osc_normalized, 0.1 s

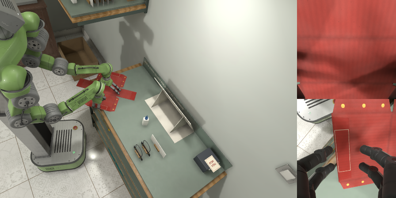R 405 4 875, -3 20 -98, 37 91 18, 48, tips 19 -32 146, 18 32 146, -18 32 146, -18 -31 146. L 470 169 812, 1 0 -100, -93 36 0, 126, tips 18 102 127, 18 -103 128, -18 -104 127, -18 104 127. Base. Camera 460 -814 2108, 21 55 -81, 98 -16 15

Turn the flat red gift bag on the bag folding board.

[0.000, 0.000, 0.000, 0.000, 0.000, 0.000, 0.23, 0.000, 0.000, 0.000, 0.000, 0.000, 0.000, 0.000, 0.000, 0.000, 0.000, 0.000, 0.000, 0.044, -0.010, -0.001, 0.006, -0.009, -0.117, -0.99, 0.000, 0.000, 0.000, 0.000, 0.006, -0.001, 0.000, 0.000, 0.000, 0.000, -0.010, 0.001, 0.000, 0.000, 0.000]
